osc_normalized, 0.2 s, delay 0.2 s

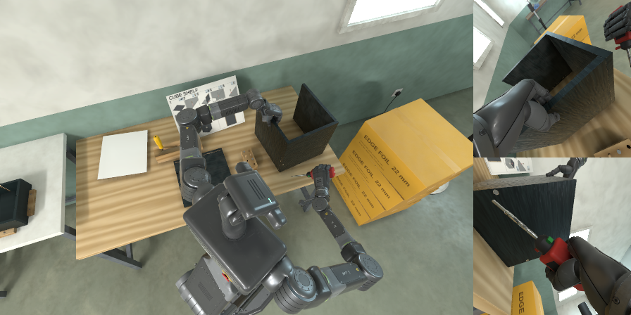R 584 -5 923, 86 14 -49, 22 77 59, 0, tips 18 38 119, 20 50 121, 5 43 119, -11 46 119, -27 60 109. L 551 319 1025, 0 0 -100, -89 46 0, 8, tips 14 -31 124, 20 -55 125, 2 -53 124, -12 -51 121, -27 -50 109. Base. Camera -120 -148 2033, 34 38 -86, 73 -68 -2

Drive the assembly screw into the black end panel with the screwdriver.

[-0.042, -0.062, -0.088, 0.065, 0.135, -0.155, 1.00, 0.000, 0.000, 0.000, 0.000, 0.000, 0.000, 0.000, 0.000, 0.000, 0.000, 0.000, 0.000, 0.000, 0.000, 0.000, 0.000, 0.000, 0.000, 0.000, 0.000, 0.000, 1.00, 0.000, 0.000, 0.000, 0.000, 0.000, 0.000, 0.000, 0.000, 0.000, 0.000, 0.000, 0.000, 0.000, 0.000, 0.000, 0.000, 0.000, 0.000]
